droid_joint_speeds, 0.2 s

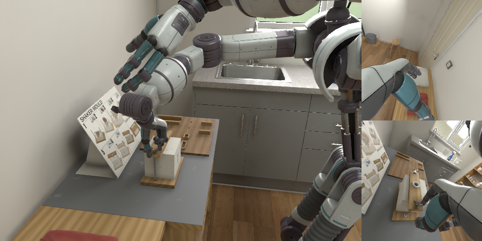R joints 98 -4 -104 66 -87 113 4, 652 130 177, 1 0 -100, -40 -92 0, 24, tips 21 28 153, 22 90 155, 9 54 93. L joints 13 119 13 124 -107 80 -12, 601 498 606, 78 -4 -63, 19 -94 29, 119, tips 21 14 152, 30 -130 154, 6 -130 154. Torso joints 541. Base. Camera 345 1180 787, 18 -90 -41, -98 -20 1

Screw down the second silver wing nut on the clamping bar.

[-0.02, -0.19, -0.01, -0.32, -0.02, 0.01, -0.15, 0.80, 0.000, 0.000, 0.000, 0.000, 0.000, 0.000, 0.000, 0.000, 0.000, -0.02, 0.01, 0.01, 0.00, 0.00, 0.00, 0.01, 0.00, 0.000, 0.000, 0.000, 0.000, 0.000, 0.000, 0.000, 0.000, 0.000, 0.000, 0.000, 0.000, 0.00]
